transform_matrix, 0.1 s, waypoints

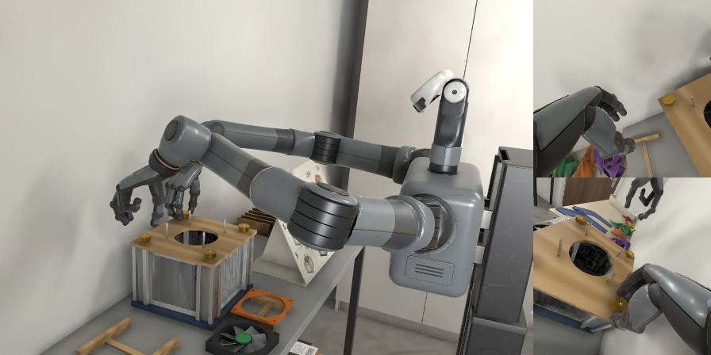R 691 38 193, 0 0 -100, 20 98 0, 34, tips 17 21 124, 26 72 125, 6 72 124, -13 40 67. L 641 321 283, 0 0 -100, -99 -13 0, 44, tips 17 -17 123, 26 -77 124, 6 -77 125, -13 -40 67. Base. Camera 61 1182 697, 32 -90 -29, -94 -35 6
right matrix: -0.980 0.198 -0.001 0.691 0.198 0.980 0.001 0.038 0.001 0.001 -1.000 0.193; gripper: 0.034; thumb: 0.017 0.021 0.124; index: 0.026 0.072 0.125; middle: 0.006 0.072 0.124; ring: -0.013 0.040 0.067
left matrix: 0.134 -0.991 0.005 0.641 -0.991 -0.134 -0.004 0.321 0.005 -0.004 -1.000 0.283; gripper: 0.044; thumb: 0.017 -0.017 0.123; index: 0.026 -0.077 0.124; middle: 0.006 -0.077 0.125; ring: -0.013 -0.040 0.067
base: 0.000 0.000 0.000

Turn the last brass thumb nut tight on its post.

right matrix: -0.982 0.189 0.001 0.690 0.189 0.982 -0.005 0.038 -0.002 -0.005 -1.000 0.194; gripper: 0.035; thumb: 0.016 0.021 0.124; index: 0.026 0.071 0.125; ring: -0.013 0.041 0.066
left matrix: 0.143 -0.990 0.012 0.640 -0.990 -0.143 0.000 0.321 0.002 -0.012 -1.000 0.283; gripper: 0.043; ring: -0.013 -0.040 0.066
